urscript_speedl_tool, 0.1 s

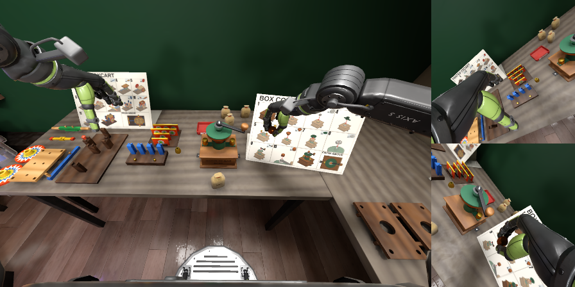R 194 328 373, 0 100 1, -39 -1 92, 16, tips 14 31 124, 24 61 125, 6 63 125, -10 43 55, -22 42 51. L -296 230 331, 0 100 0, 0 0 -100, 96, tips 15 12 123, 21 -106 124, 4 -106 125, -13 -107 122, -28 -104 102. Base. Head 0 47. Camera 558, 0 73 69, 100 0 0

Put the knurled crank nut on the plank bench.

speedl(in_tool([-0.098, -0.088, 0.180, 0.04, -0.02, 0.43]), a=5) # right
rq_move(253) # right
set_thumb([0.000, 0.000, 0.000]) # right
set_index([0.000, 0.000, 0.000]) # right
set_middle([0.000, 0.000, 0.000]) # right
set_ring([0.000, 0.000, 0.000]) # right
set_little([0.000, 0.000, 0.000]) # right
speedl(in_tool([0.000, 0.000, 0.000, 0.00, 0.00, 0.00]), a=5) # left
rq_move(0) # left
set_thumb([0.000, 0.000, 0.000]) # left
set_index([0.000, 0.000, 0.000]) # left
set_middle([0.000, 0.000, 0.000]) # left
set_ring([0.000, 0.000, 0.000]) # left
set_little([0.000, 0.000, 0.000]) # left
set_base([0.000, 0.000, 0.00])
set_head([0.00, 0.00])
